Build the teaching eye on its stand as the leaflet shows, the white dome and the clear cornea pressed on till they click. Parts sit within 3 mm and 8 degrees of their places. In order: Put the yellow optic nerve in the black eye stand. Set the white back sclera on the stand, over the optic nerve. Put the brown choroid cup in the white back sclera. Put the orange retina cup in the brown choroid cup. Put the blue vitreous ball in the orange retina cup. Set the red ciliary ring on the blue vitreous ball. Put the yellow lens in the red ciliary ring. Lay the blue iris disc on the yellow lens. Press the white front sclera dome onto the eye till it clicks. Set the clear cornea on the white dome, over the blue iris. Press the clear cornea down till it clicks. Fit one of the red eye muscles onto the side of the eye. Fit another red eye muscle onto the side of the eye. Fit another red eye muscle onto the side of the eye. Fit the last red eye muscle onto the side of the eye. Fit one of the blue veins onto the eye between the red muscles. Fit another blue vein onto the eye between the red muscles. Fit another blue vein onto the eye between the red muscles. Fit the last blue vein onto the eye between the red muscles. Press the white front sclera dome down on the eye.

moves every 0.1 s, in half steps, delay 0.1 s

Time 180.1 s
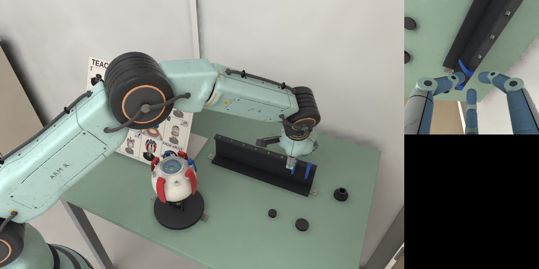C544 R556672410516593534542463583026t500479646i518510646m482510646e470580364

hold
hold
R500514500500502500500
R500526500
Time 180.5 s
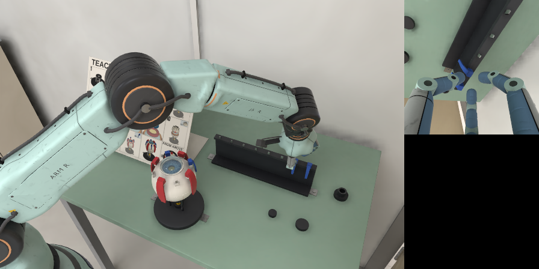C544 R557672410517593534542462583026t500479646i518510646m482510646e470580364

R499532502
R500530500
R498524499
R500516500
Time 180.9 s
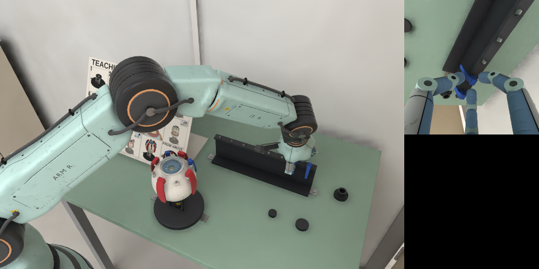C544 R556678411517593533542463582026t500479646i518510646m482510646e472582365

hold
hold
Rt500504500i496498500m504498500
hold
